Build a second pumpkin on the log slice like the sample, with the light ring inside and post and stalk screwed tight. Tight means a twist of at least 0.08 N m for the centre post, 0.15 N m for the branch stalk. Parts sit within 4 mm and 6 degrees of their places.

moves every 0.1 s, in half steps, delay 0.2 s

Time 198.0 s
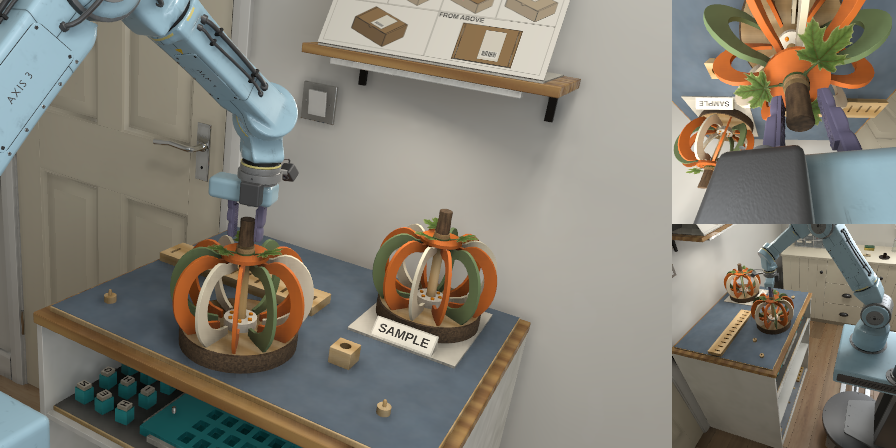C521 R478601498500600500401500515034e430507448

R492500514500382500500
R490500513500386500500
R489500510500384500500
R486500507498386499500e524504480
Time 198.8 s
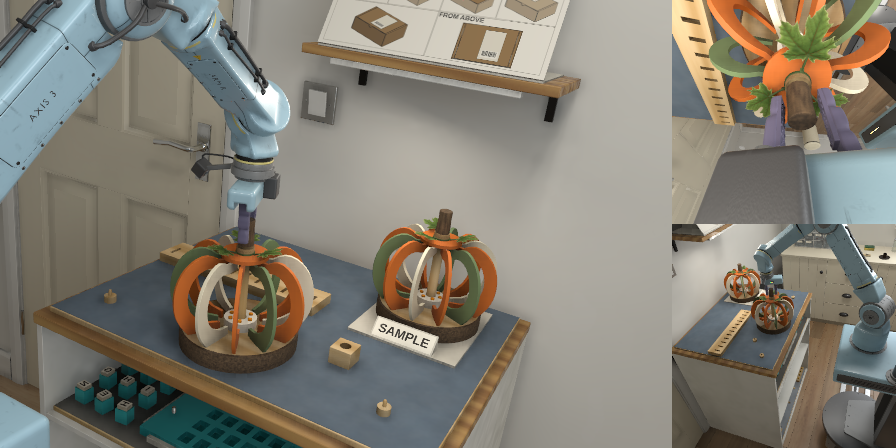C521 R474601502500600500512500401034e442509440

R489502491500386500500
R492500488500388500500
R493500486500390500500e526504472
R496500485500390500500e529506469
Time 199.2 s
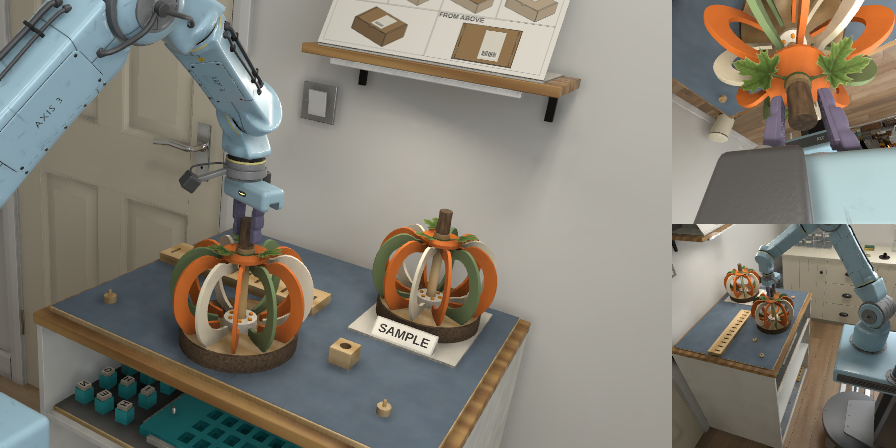C521 R471602501500600499578499437034e445509436

R500500485500390500500
R502500486500394500500
R504500486500396500500
R508500488500396500500
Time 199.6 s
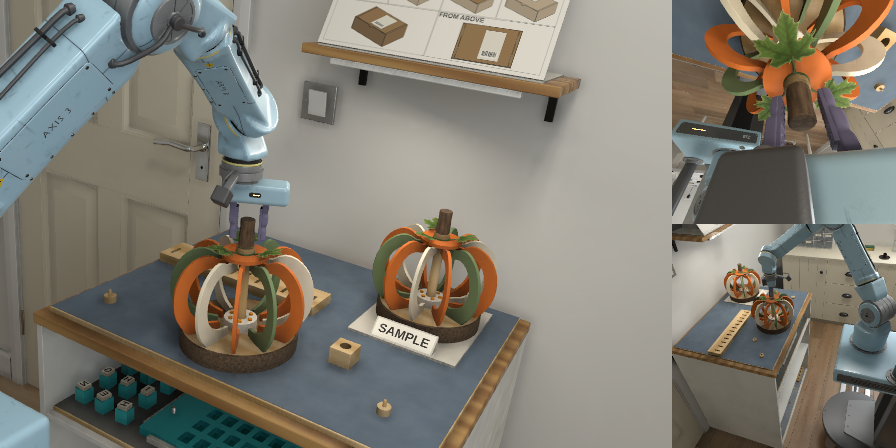C521 R471602498500600499599500516034e450510430

R510500492500396500500
R511500494499396502500e531520479
R514500498499398502500e532524482
R513500499500412500500e525518487
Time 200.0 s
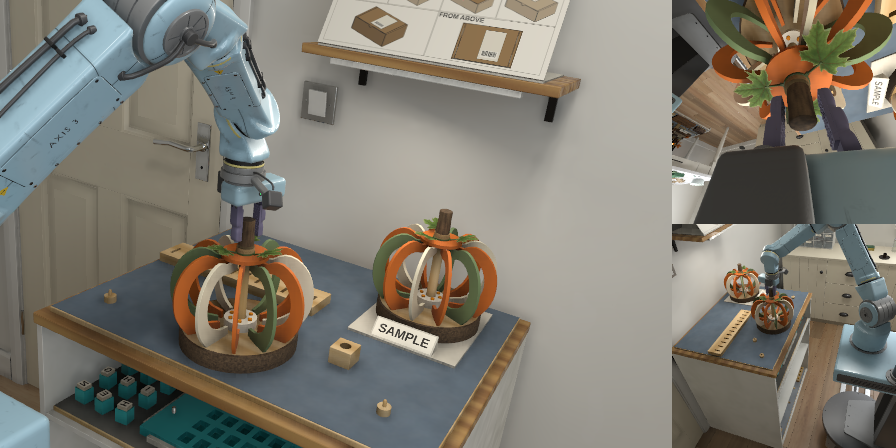C521 R472602495501600499558500582034e455512425

R507500503500440500500e516512494
R503500503500466500487
hold
hold
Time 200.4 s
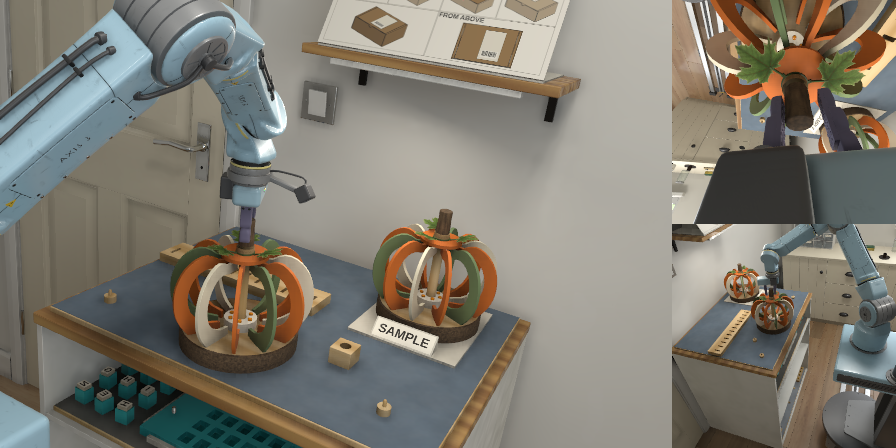C521 R474602495500600499498501600034e460516422

hold
hold
R500500500500500500494
R500502500500508500500
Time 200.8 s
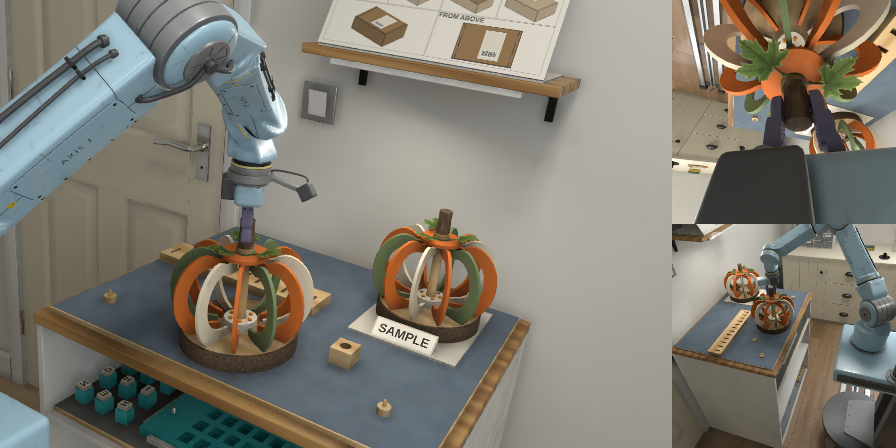C521 R474602495500600499492501600025e461516422

R497502501500522500500
R496504500500546500500
R493504501500576500500
R491504505500596500500
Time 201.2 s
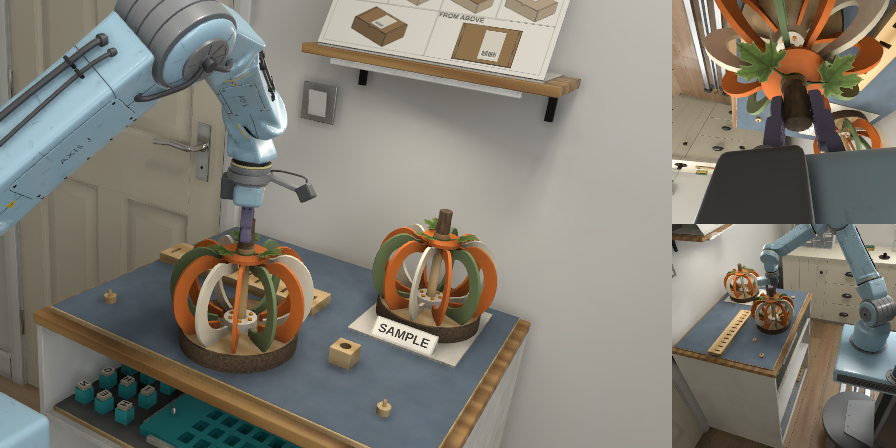C521 R474602495500600499500501600025e460516423

R490506507500602500500e479488517
R492506507500606500500e479488517
R494504508500608500500e478488521
R496504509498606499500e476490524
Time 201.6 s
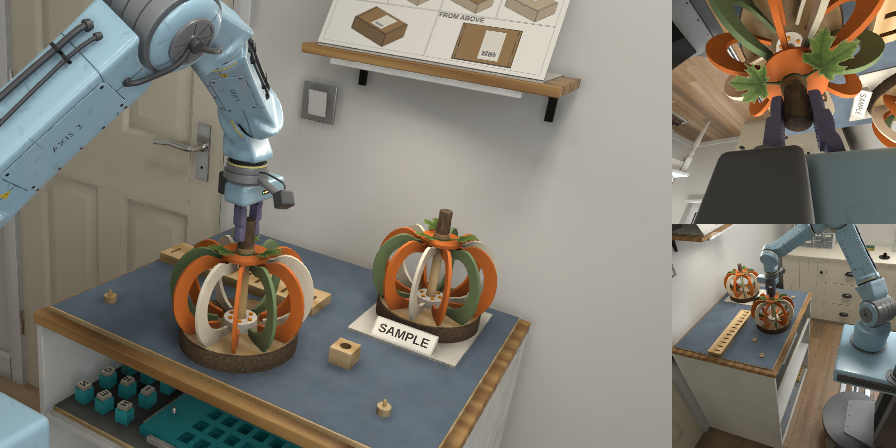C521 R472602496500600500560500580025e456513426

R498506510498610499500e475492526
R500506511500610500500
R502504510500612500500
R502504510500616500500
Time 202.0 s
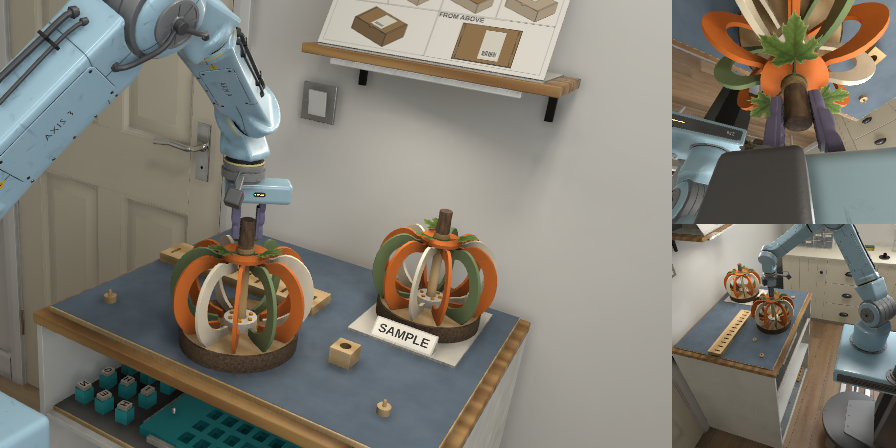C521 R471602498500600500599500511025e450510430

R505504509499614502500
R507504508499614502500e483500523
R508506506499614502500e484500521
R510504502500618500500e481500522
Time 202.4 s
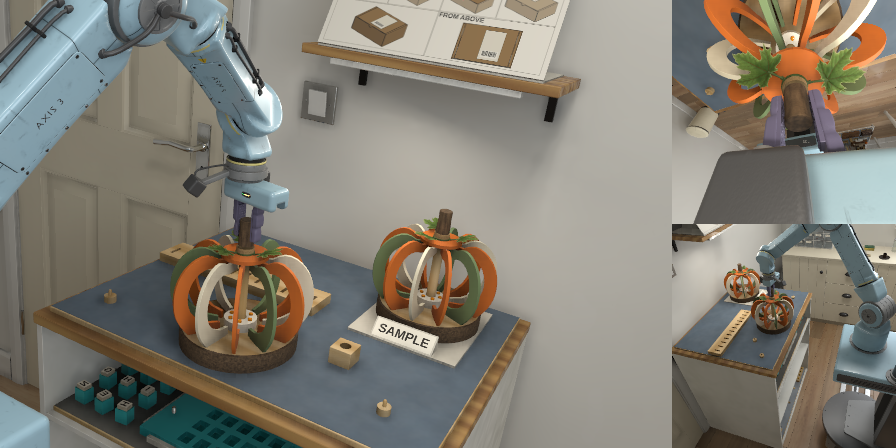C521 R472602501501600500574500433025e445509436

R509504500500616500500
R510504498499614502500
R508504497499616502500
R507504494500614500500
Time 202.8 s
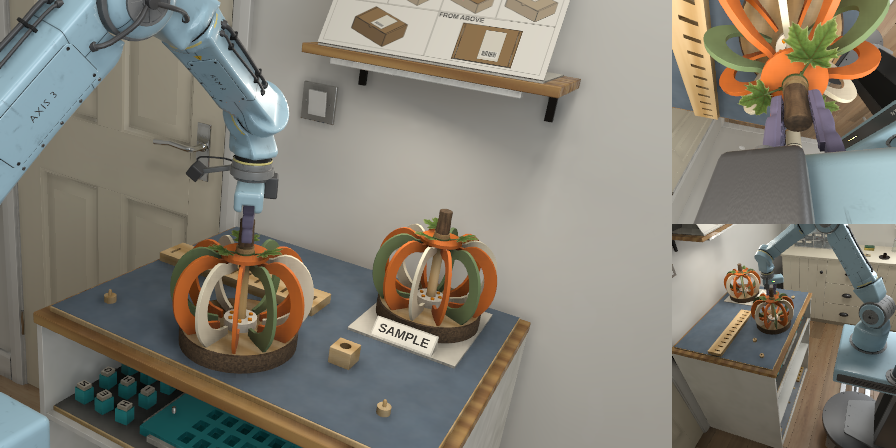C521 R475602501501600500498500400025e440508440

R506504492500614500500
R504504491500614500500e483498514
R502504490500610500500
R501504492502596501500
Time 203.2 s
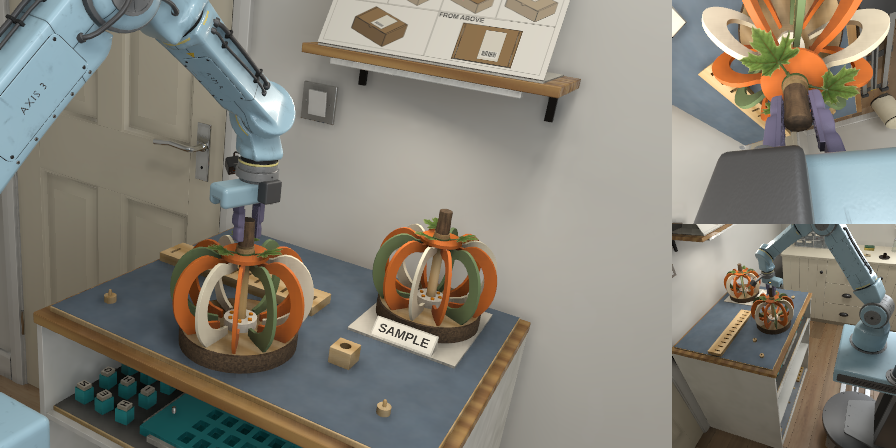C521 R477602500500600499423500436025e435508445

R498504495500572500500
R499504497500544500500
R498504499500522500500
hold
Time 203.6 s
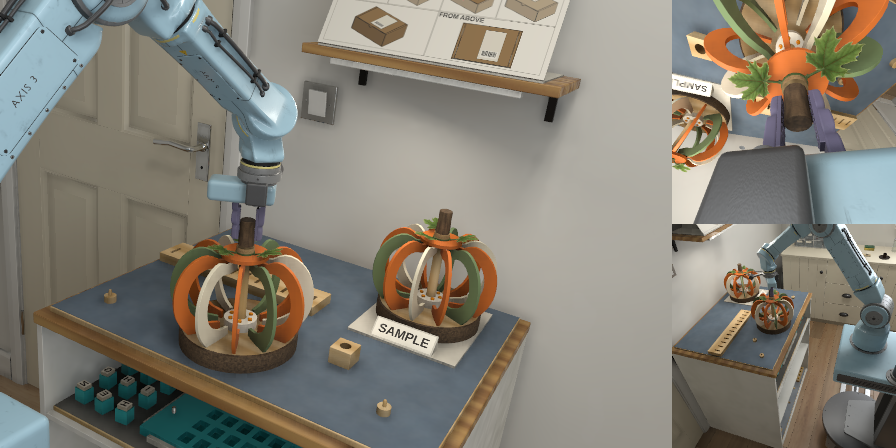C521 R477602498500600500400500501025e431507447

hold
R499504502500500500510
R499504502500500500509
hold
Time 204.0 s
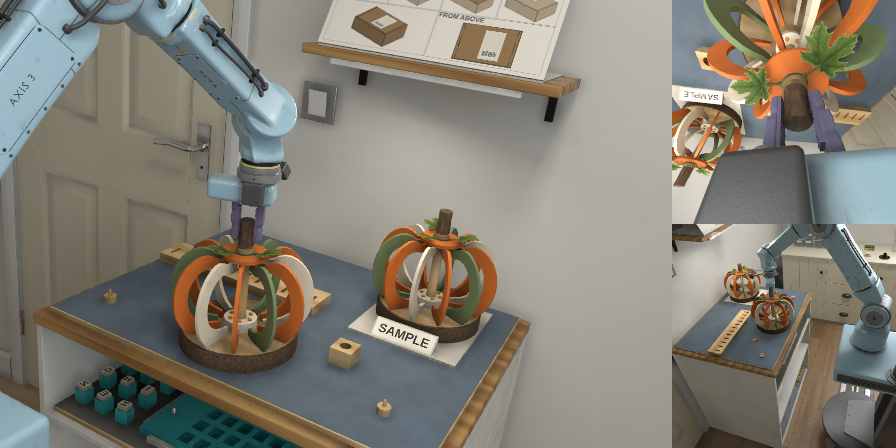C521 R477602498500600500401500511025e431507448

hold
R500500500500498500500
R502500501500484500500
R505498504500464500500
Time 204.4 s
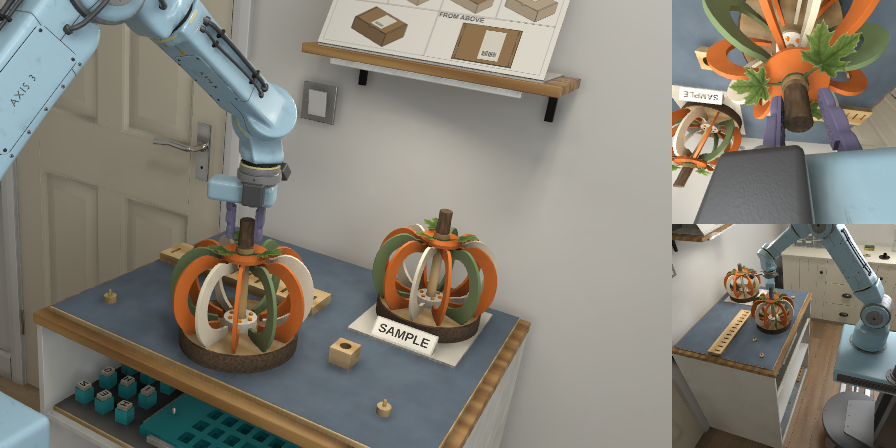C521 R477602498500600500401500510034e431507448

R502498510500436500500
R499500513500410500500
R494500513500396500500e528504482
R492500512499388502500
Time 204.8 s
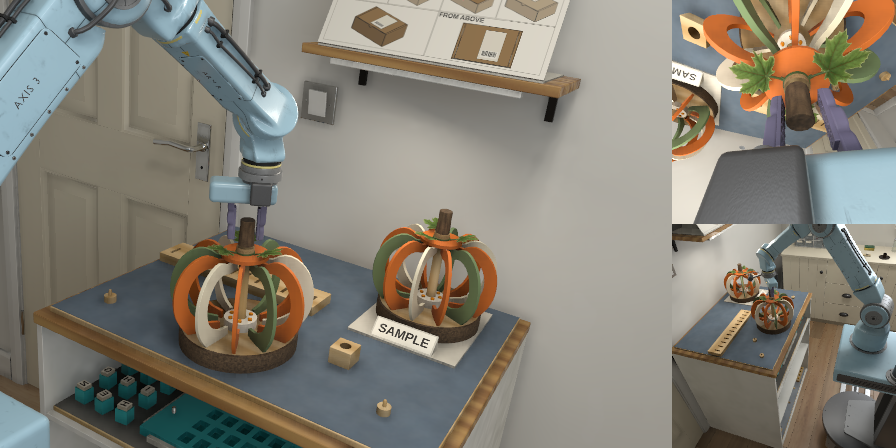C521 R478602500500600500403500474034e433508447

R491500509499386502500
R487500509500388500500
R484500506500386500500
R484500502500386500500
